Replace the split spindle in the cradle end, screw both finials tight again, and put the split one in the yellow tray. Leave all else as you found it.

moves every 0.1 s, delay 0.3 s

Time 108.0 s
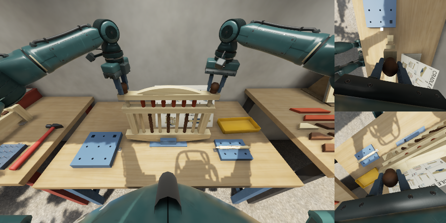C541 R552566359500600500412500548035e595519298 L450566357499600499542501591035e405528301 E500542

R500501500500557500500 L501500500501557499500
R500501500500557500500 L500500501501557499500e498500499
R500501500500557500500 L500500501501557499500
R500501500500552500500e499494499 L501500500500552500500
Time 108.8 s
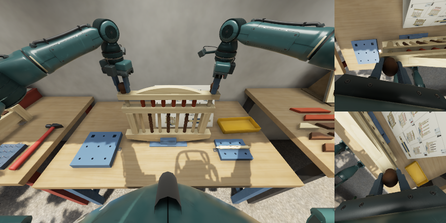C541 R552566359499600500549500587035e595515297 L450566357499600500590501457035e405529301 E500542

R500500500500500500500
R500500500500496500500 L500500500500496499500
R500500500500477500500 L500500500500478499500
R500500500500456500500 L500501500500457500500
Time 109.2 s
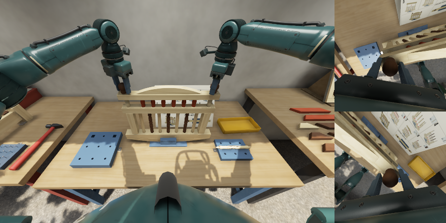C541 R552567359499600500554500584046e595515297 L450566357499600500588501453046e405529300 E500542

R500500500500446500500e500504501 L500501500500446500500e500497500
R500499501500444500500 L500500500500443500500
R500499500500443500500 L500499500500443500500
R500500500500443500500e501503501 L500500500500443499500e501498500
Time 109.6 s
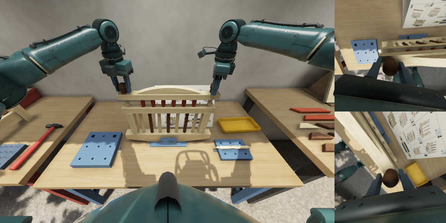C541 R552567359499600500515500599046e595517297 L450566357499600501600501492046e405529300 E500542

R501501500500443500500 L500501500500443499500
R500500500501444500500 L500500500500444500500
R500500500500444500500e501504501 L500500500499443500500e502498500
R500500500500443500500 L501500500500443499500
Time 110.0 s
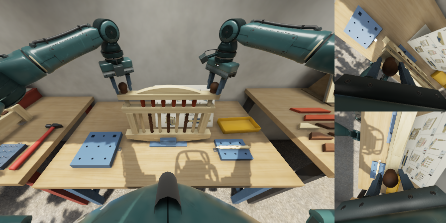C541 R552566359500600500438500578046e595518298 L450566357500600501574500568046e404528300 E500542

R500500500500443500500 L500500500500443499500
R500500500500443500500e500502500 L500500500500443500500e500497499
R500500500500443500500 L500500500500443500500
R500500500500444500500 L500499500500444500500
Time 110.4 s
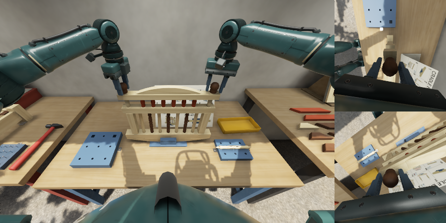C541 R552566359499600500400499508046e595521298 L450566357500600501501499600046e404528300 E500542

R500500500500444500500 L500500500500444499500
R500500501501444500500e500501500 L500500500500444499500e499496500
R500500500501443500500 L500500500500443500500
R500499500500442500500 L500499500500443500500
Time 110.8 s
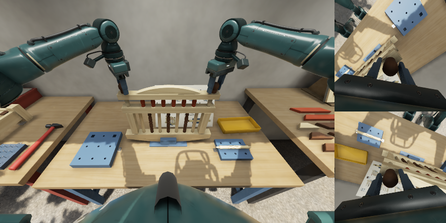C541 R552566359499600500426499432046e595522299 L450566357499600501427499569046e405527300 E500542

R500500500500443500500e500504501 L500501500500444499500
R500501500500444500500 L500501500500444499500
R500500500501443500500e501501500 L500500500500443499500e500496499
R500500500501443500500 L500500500500443499500
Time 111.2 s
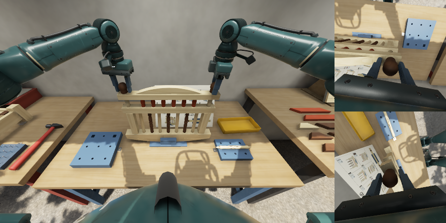C541 R552566359499600500500500400046e595523299 L450566357499600501400499494046e404526300 E500542

R500500500501444500500 L500500500500443500500
R500500500500447500500e500501500 L500500500499447500500
R500500500500466500500 L500500500500466500500
hold
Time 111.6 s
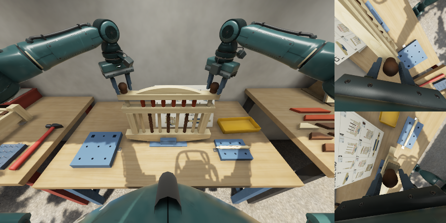C541 R552566359499600500573501432046e596525299 L450566357500600501437500423046e404525300 E500542

R500500500500498500500
R500500500500500500460 L500500500500500500460
R500500500500500500460 L500500500500500500460
R500500500500500500460 L500500500500500500460
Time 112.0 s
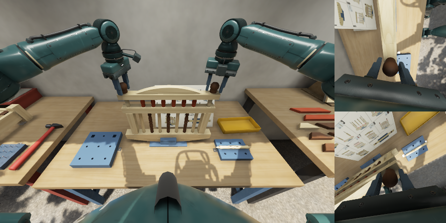C541 R552566359499600500594501466046e596524299 L450566357499600501473500404046e404525300 E500542

R500500500500500500464
hold
hold
hold
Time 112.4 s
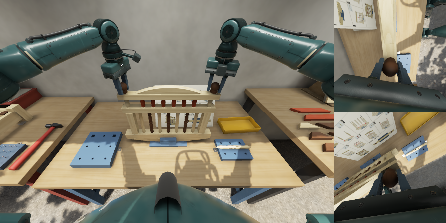C541 R552566359499600500594501466035e596524299 L450566357499600501473500404035e404525300 E500542

hold
R500500500500523500500 L500500500500523500500
R500500500500546500500 L500500500500546500500e500499500
R500500500500556500500 L500500500500556500500
R500500500500557500500e500496499 L500500500500557500500
R500500500499556500500 L500500500500556500500
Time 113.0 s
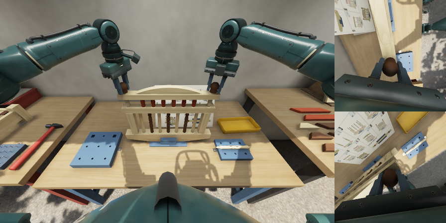C541 R552566359499600500579501439035e596524299 L450566357499600501444500417035e404525300 E500542

R500500500499557500500 L500500500500557501500
R500500500499557500500e500496499 L500500500500556501500e502501501
R500501500499557500500 L500500500500556501500
R500501499499556500500 L500500500500557501500
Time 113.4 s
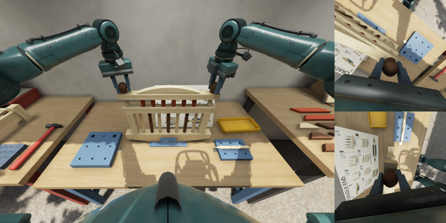C541 R552566359500600500509500400035e596523299 L450566357500600500401500485035e404527300 E500542

R500501499499557500500e500497499 L500500501500557501500e501500500
R500501499499556501500 L500500501501556501500
R500501500499556501500 L500500500501556501500
R500501500499556501500e500497499 L500500500501557501500
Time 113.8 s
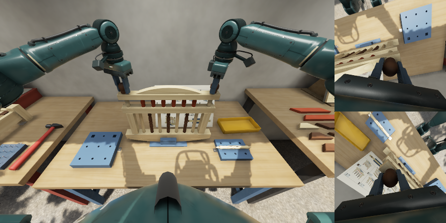C541 R552566359500600500433500426035e595522298 L450566357500600500421500562035e405527300 E500542

R500501500499557501500 L500500501501557501500
R500501499500557501500 L500500501501557500500e500499500
R500501500500557501500 L500500501501557500500
R500501500500557501500e500495499 L500500501501556500500
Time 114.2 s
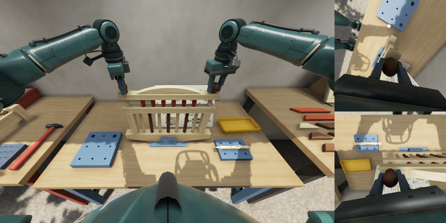C541 R552566359500600500400500498035e595520298 L450567357500600499492501600035e405528300 E500542

R500501500500557501500 L500500501501557500500
R500501500500556501500 L500500500501557500500
R500501500500556501500e500496499 L501500500501556500500e499500499
R500501500500557501500 L501500501501557499500
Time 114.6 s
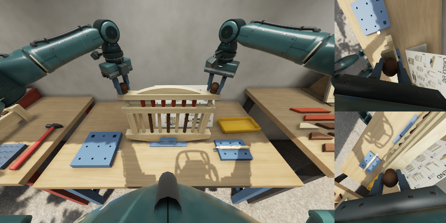C541 R552567359500600500431500572035e595519298 L450567357499600499567501574035e405529301 E500542

R500501500500558500500 L501500501501557499500
R500501501500556500500e499494498 L501500500501556499500
R500501501500554500500 L500500500500554499500
R500501500500534500500 L500500500500534499500
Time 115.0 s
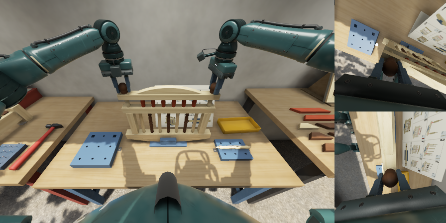C541 R552566359500600500505500600035e595517297 L450567357499600500600501502035e405529301 E500542

R500501500500513500511 L500500500500513500511
hold
hold
hold
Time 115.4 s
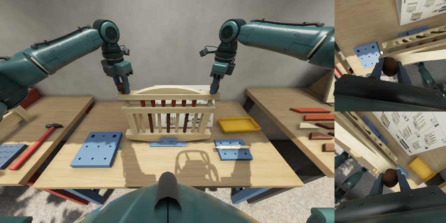C541 R552566359499600500554500584035e595516297 L450567357499600500588501452036e405530301 E500542

hold
hold
R500500500500496500500 L500500500500496499500e499496499
R500500500500477500500 L500500500500477499500
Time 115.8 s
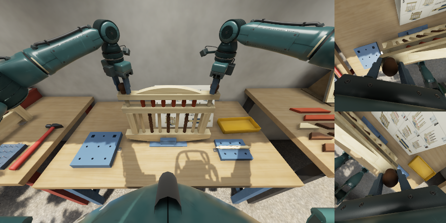C541 R552567359499600500554501584046e595516297 L450567357499600500588501452046e405530301 E500542

R500500500500456500500e501502500 L500500500500456500500
R500499500501445500500 L500500500500446500500
R500499500501443500500 L500500500500444500500
R500500500500443500500 L500500500500443500500
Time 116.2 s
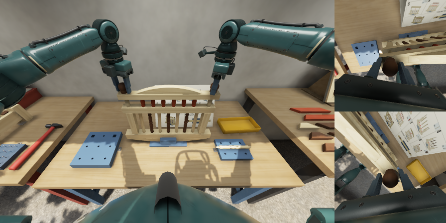C541 R552567359499600500525500597046e595516297 L450567357500600500598500482046e404529300 E500542

R500500500500444500500e500503501 L500500500500443500500e500497500
R500500500500443500500 L500500500500442500500
R500500500500443500500 L500500500500443499500
R500500500500443500500e500504501 L500500500500443499500e500498500
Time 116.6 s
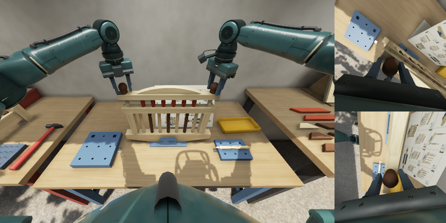C541 R552567359499600500446500584046e595519297 L450567357499600500581500559046e405529300 E500542

R501500501500444500500 L500500500500443500500
R501500500501443500500 L500499500500443500500
R500500500501442500500e501502500 L500500500500443499500e500498500
R500500500500443500500 L500501500500443499500
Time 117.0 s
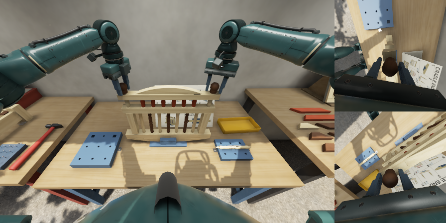C541 R552567359499600500402499519046e595520298 L450567357499600501511500599046e404528300 E500542

R499500500500444500500 L500500500500444500500
R500501500500444500500e500503501 L500500500499444500500e501497500
R500500500501444500500 L500500500500444499500
R500499500501443500500 L500500500500443499500
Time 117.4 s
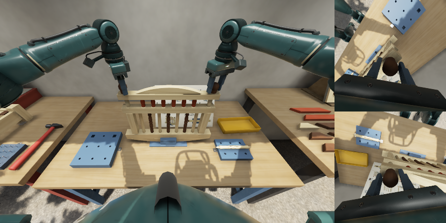C541 R552566359499600500414499448046e596521298 L450566357500600501442499582046e404527300 E500542

R500500500500443499500e499502501 L500500500500443500500
R500500500500443499500 L500500500500443500500
R500500500501443500500 L500500500500443500500e500496499
R500500500501444500500 L500500500500444499500
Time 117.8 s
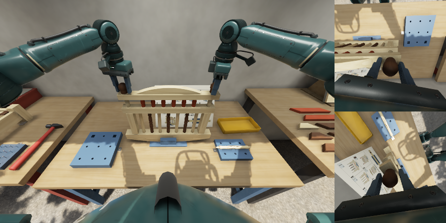C541 R552567359499600500489500401046e596523299 L450567357499600500400499504046e405527300 E500542

R500500500500444500500e500501500 L501499500500444499500
R500500500500443500500 L500500500500443499500
R500500500500444500500 L499500500500444500500e500496499
R500500500500444500500 L500500500500444500500
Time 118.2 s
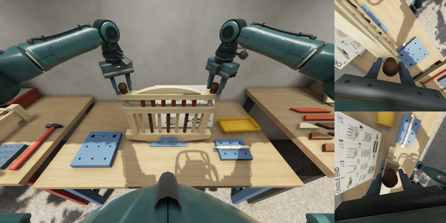C541 R552567359499600500566500425046e596524299 L450567357500600500430500429046e404526300 E500542

R500500500501447500500e500499500 L501500500500447500500
R500500500501466500500 L500500500500466500500
hold
R500500500500498500500
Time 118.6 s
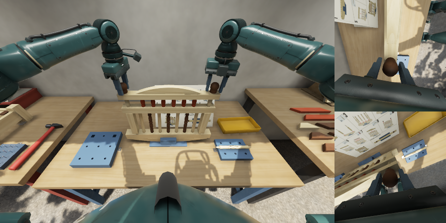C541 R552567359499600500600501495046e596525299 L450566357499600500502500400046e405525299 E500542

R500500500500500500460 L500500500500500500460
R500500500500500500460 L500500500500500500460
R500500500500500500460 L500500500500500500460
R500500500500500500464 L500500500500500500464
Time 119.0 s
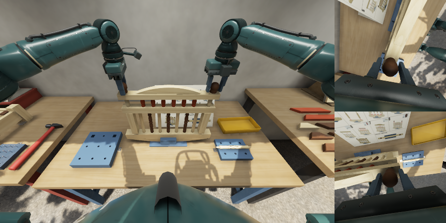C541 R552566359499600500600501507042e596524299 L450566357499600500513500401042e405524299 E500542

hold
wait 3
R500500500500523500500 L500500500500523500500
R500500500500546500500 L500500500500546500500
R500500500499557500500 L500500500500557500500e499502500
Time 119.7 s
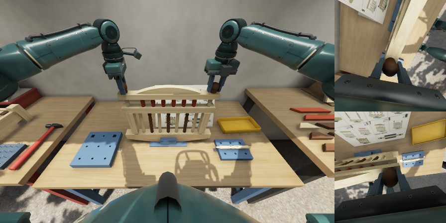C541 R552566359499600500600501507035e596524299 L450566357499600500514500401035e405525299 E500542

R500500500499557500500 L500500500500557500500
R500501500500556500500 L500500500500556500500
R500501500500557500500e500496499 L500500500500557500500e500500500
R500501500500557500500 L500500501500557500500
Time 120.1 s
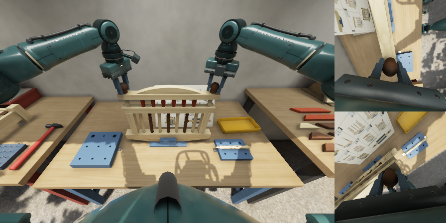C541 R552567359499600500579500439035e596525299 L450567357500600500444500417035e404526300 E500542

R500501500499557500500 L500500501500557501500
R500501500499557501500e500497499 L500500500501557501500
R500501500500557501500 L500500500501557500500
R501501500499557500500 L500500500500557501500e500499499
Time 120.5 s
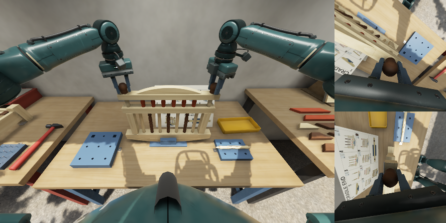C541 R552567359500600500519500402035e596524299 L450567357500600500403500474035e404526300 E500542

R501501500499557500500 L500500501500557501500
R500501499499557500500e500496499 L500500500500557501500
R500501499499556500500 L500501500501556501500
R500501500499557501500 L500501500501557501500
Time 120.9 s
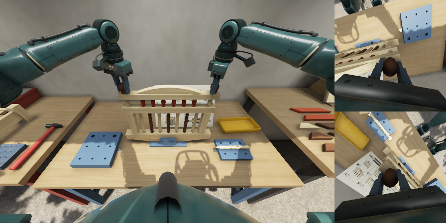C541 R552566359500600500433500426035e595522298 L450566357500600500422500562035e404527300 E500542

R500501500499556501500e499495499 L500501501501556501500
R500501500499557501500 L500501501501557501500
R499501500500557501500 L500501501501557500500e500499500
R500501500500558500500 L500501501501558500500
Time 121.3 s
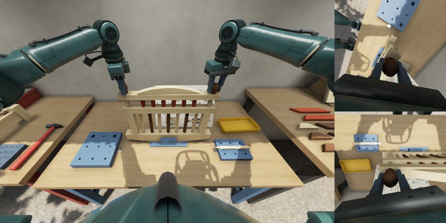C541 R552567359500600500400500498035e595520298 L450567357500600500491500600035e405528300 E500542

R500501500500556500500 L500501501501556500500
R500501500500557501500e501497499 L501501501501557500500
R500501500500556501500 L501501501501556500500
R500501500500556500500e499494499 L501501500501556500500e498500499
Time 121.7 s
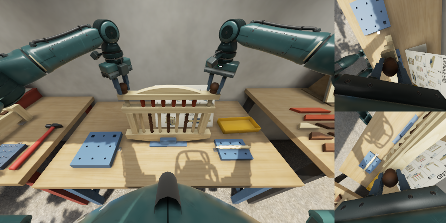C541 R552566359500600500431500572035e595519298 L450566357499600499567501574035e405529301 E500542

R500501501500557500500 L500501500501557499500
R500501501500557500500 L500501500500557499500
R500501500500553500500e499495499 L500501501500553500500
R500501500500534500500 L501501501500534500500
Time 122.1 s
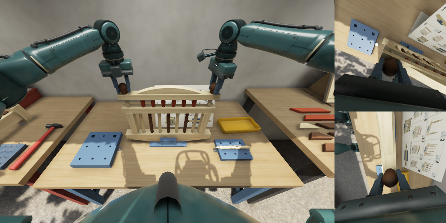C541 R552567359500600500495500600035e595518297 L450567357499600500599501512035e405529301 E500542

R500501500500513500511 L500500500500513500511
hold
L500500500
R500500500500500500500
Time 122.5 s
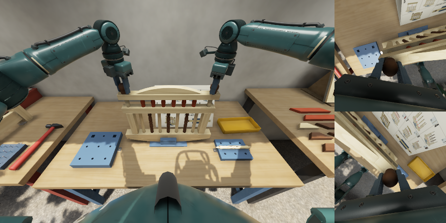C541 R552567359499600500554500584041e595516297 L450567357499600500588501453039e405530301 E500542

R500500500500496500500 L500500500500497500500
R500500500500477500500 L500500500500478499500e499496499
R500500500500457500500 L500500500500456499500
R500499500500446500500e501503500 L500500500500445500500
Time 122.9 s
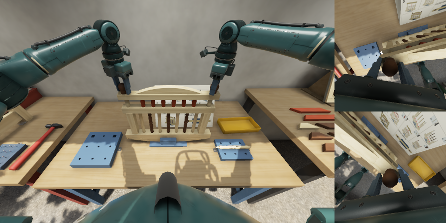C541 R552567359499600500553500585046e595516297 L450567357499600500588501453046e405530301 E500542

R500499500500444500500 L500500500500444500500
R500500500500444500500 L500500500500444500500
R500501500500443500500e501503500 L500500500500443500500
R500500501501443500500 L500500500500443500500
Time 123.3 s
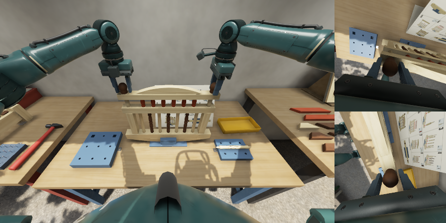C541 R552567359500600500484500599046e595517297 L450567357500600500597500523046e405529300 E500542

R500499500501444500500 L500500500500444500500e500495499
R500500500500443500500 L500500500500443499500
R500501500500443500500 L500500500500443499500
R500500500500443500500e500502501 L500500500500443500500
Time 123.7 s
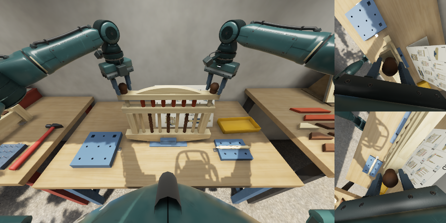C541 R552567359499600501417499556046e595519298 L450567357499600500550500587046e405528300 E500542

R500500500500444500500 L500500500500444500500
R500500500500444500500 L500500500500444500500
R500501500500443500500e500503501 L500501500499443499500e500498499
R500500500501443500500 L500500500500443499500
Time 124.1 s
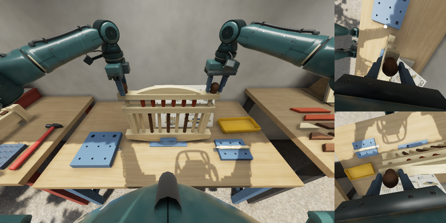C541 R552567359499600500403499478046e596521298 L450567357499600501471499596046e404528300 E500542

R500499500501443500500 L500499500500443500500
R500500500501443500500e500502501 L500500500500443500500
R500500501500444500500 L500501500500444500500
R500500500500443499500 L500500500500443499500e499496499
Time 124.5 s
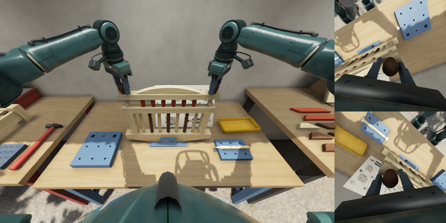C541 R552567359499600500451500413046e596523298 L450567357499600501410499543046e404527300 E500542

R499500500501443499500 L500500500500444499500
R500500500501443500500 L500499500500443499500
R500500500500444500500e500502500 L500500500500444500500e500497499
R500500500500444500500 L500500500500444500500
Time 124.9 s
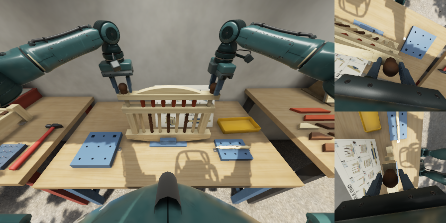C541 R552567359500600500521500402046e596524299 L450567357500600500404500473046e404527300 E500542

R500500500500443500500 L500500500500443500500
R500500500500444500500e500501500 L500500500500444499500
R500500500501448500500 L500500500500447499500
R500499500501466500500 L500500500500466500500e500496499
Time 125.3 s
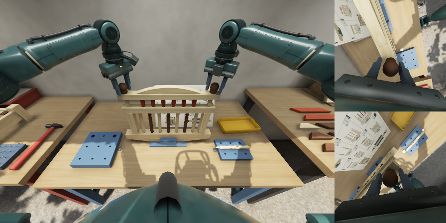C541 R552567359499600500590501457046e596525299 L450567357499600500464500407046e404526300 E500542

R501500500500486500500 L500500500500487500500
L500500500500498500500
R500501500500500500460 L500500500500500500460
R499500500500501500460 L500500500500500500460
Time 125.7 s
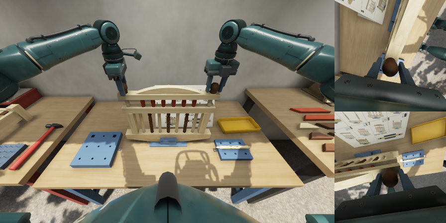C541 R552567359499600500600501506046e596525299 L450567357499600500513500401046e404525300 E500542

R500500500500501500460 L500500500500500500460
hold
hold
hold
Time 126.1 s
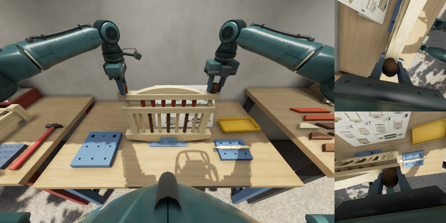C541 R552567359499600500600501506035e596525299 L450567357499600500513500401035e404525299 E500542

R500500500500523500500 L500500500500523500500
R500500500500545500500 L500500500500546500500
R500500500500556500500e500496499 L500500500500556500500
R500500500499557500500 L500500500500557500500
R500500500499557500500 L500500500500557500500e500500500
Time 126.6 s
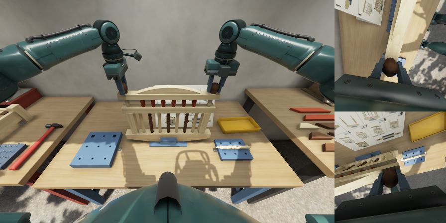C541 R552567359499600500597501475035e596526299 L450567357500600500482500402035e404526300 E500542

R500500500500557500500 L500500501500557501500
R500500499500557500500e500495499 L500500501501556501500
R500500500500558500500 L500500500501557500500
R500500500499557500500 L500500500500557500500e499500499
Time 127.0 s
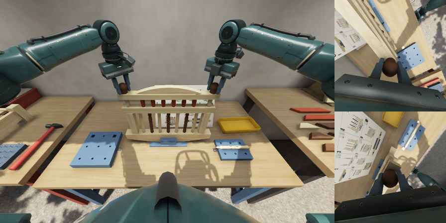C541 R552567359500600500549500413035e596524299 L450567357500600500416500446035e404526300 E500542

R500500500499557501500 L500500500500558500500
R500500499500556501500 L500500500500557501500
R500500499500557500500e500496499 L500500500500557501500
R500500500499556500500 L500500500501556501500
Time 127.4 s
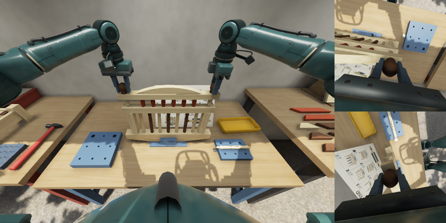C541 R552567359500600500468500405035e596523299 L450567357500600500403500525035e404527300 E500542

R500500500499557501500 L500500500501557501500e500499500
R500500500499557501500 L500500501501557501500
R499500500500557501500e499495500 L500500501501557501500
R499501500500557501500 L500500501501557501500
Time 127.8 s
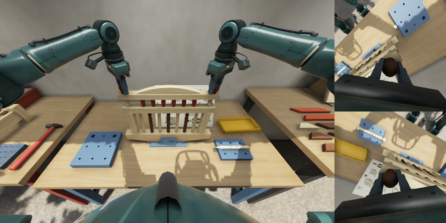C541 R552567359500600500409500459035e596522298 L450567357500600500452500588035e404528300 E500542

R499501500500557501500 L500500501501557500500
R500501500500556501500e500496499 L501500501501556500500e499500499
R500501500500557501500 L501500500501557500500
R500501500500557501500 L501500500501557500500
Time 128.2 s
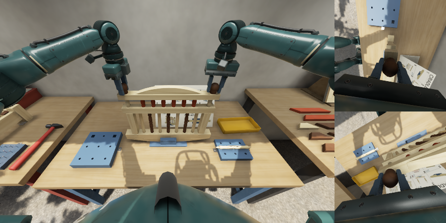C541 R552567359500600500408500538035e595520298 L450567357499600499532501595035e405529301 E500542

R500501500500556501500e500495499 L500500501501556500500
R500501500500557501500 L500500501501557500500
R500501500500558500500 L500500500501558500500e499501500
R501501500500558500500 L501500500500558500500
